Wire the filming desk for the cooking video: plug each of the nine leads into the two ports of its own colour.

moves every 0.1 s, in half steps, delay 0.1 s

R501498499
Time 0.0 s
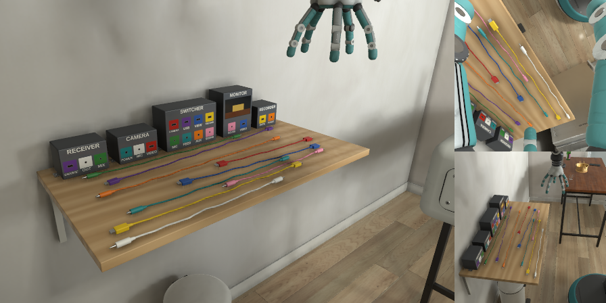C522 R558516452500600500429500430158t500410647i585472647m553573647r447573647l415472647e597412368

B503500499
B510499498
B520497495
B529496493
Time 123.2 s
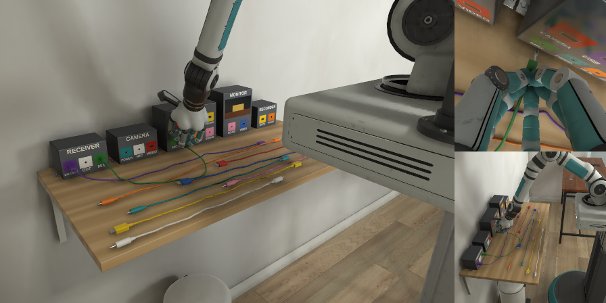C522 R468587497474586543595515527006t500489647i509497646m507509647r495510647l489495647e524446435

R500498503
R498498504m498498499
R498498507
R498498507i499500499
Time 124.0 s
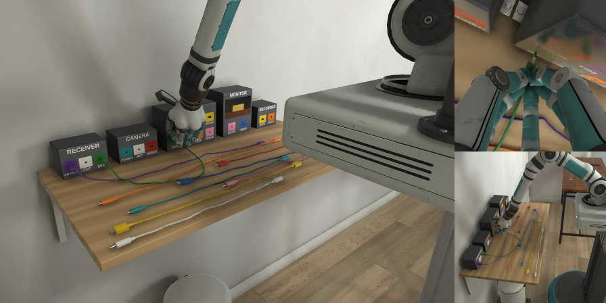C522 R465587499475587543595515526008t500489648i510497647m508510648r494510648l487496648e524448436

R497498508l503501499
R497498508r501498499
R497498508
R495498507
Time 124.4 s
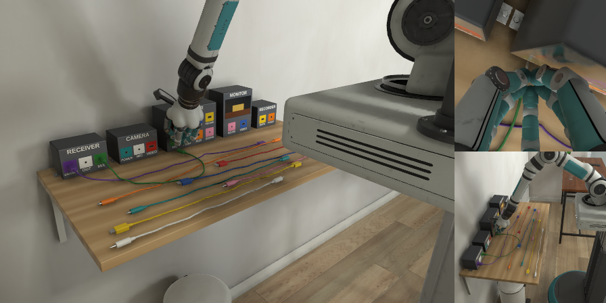C522 R464587501475587543595515526008t500489648i510497647m508510648r494509647l489496648e523449437

R497496505
hold
hold
hold
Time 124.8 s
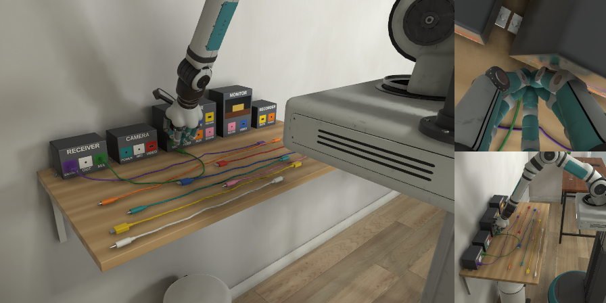C522 R463587502474586543595515526008t500489648i508498647m507511648r493510648l489496648e523449437

Ri501498500
Ri502497500
R503498500500500500500
hold
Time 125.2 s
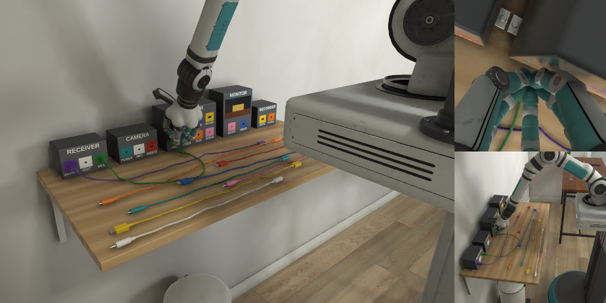C522 R463587502474586544595516526008t500489648i508499646m507511648r493510648l489496648e523449437

Ri503496500
Ri503496501
Rt500501499m498497498
Rt500503499i502497501m497496498r502497499l504501498
R503498500t500506499i497500502m495493500r504494501l508502501
R504498499t500502499i498500503m496494500l507502501
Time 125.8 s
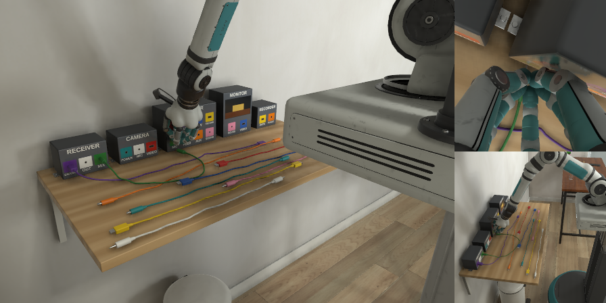C522 R463587502474586544595516526008t500489647i508498646m507511648r493509648l489496648e523449437

R509498495500498500500t500496498i507497499m501500497r498502497l498499497
R513498491501496501500t500493498i511495497m503503496r496505496l494498495
R516496491503496500500t500491498i513496497m504507496r494508496l490497495
R515496492504496502500t500493500i512496500
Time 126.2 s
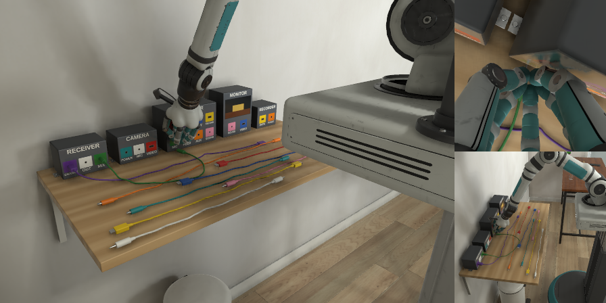C522 R464587502473586544595516527010t500486647i511497646m508511648r493510648l489496648e524448437

R513498494504494502500i511497501l494498500
R513498494504492504500i508497501m502502500
R514498495505492503500i506498501
R516498494507490505500i501499501r499501500
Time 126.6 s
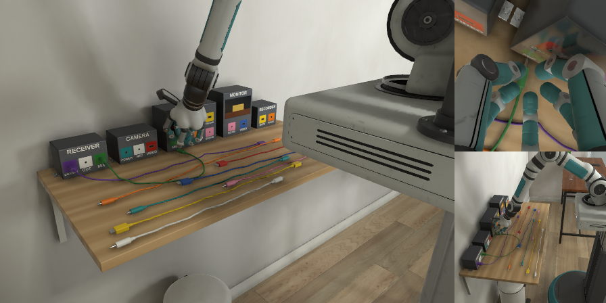C522 R466586500469584545593517532025t500479647i522493645m511517646r488516646l480493646e525447437

R517498493508490506500i497501501m501500500
R517496493508488506500i496501501
R519498491509486508500
R522500491509484510500i498501500
